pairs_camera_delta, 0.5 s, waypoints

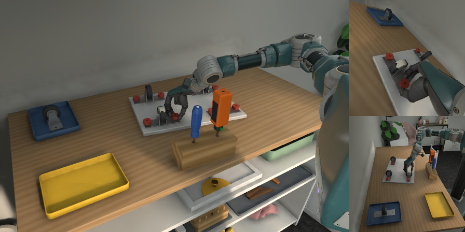R 6 -6 973, -8 88 46, -80 -33 50, 26, tips 18 27 124, 25 68 125, 6 68 125, -10 40 62, -21 39 56. Base. Camera 557, 3 -84 -54

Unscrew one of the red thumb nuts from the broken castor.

position x=-3 y=+0 z=+0 rotation rx=-1.0 ry=+51.8 rz=+32.9 grip=+4 thumb thumb_x=-1 thumb_y=-1 thumb_z=+0 index index_x=-1 index_y=+1 index_z=+0 middle middle_x=+0 middle_y=+2 middle_z=+0 ring ring_x=+0 ring_y=+0 ring_z=+1 little little_x=+0 little_y=+0 little_z=+0
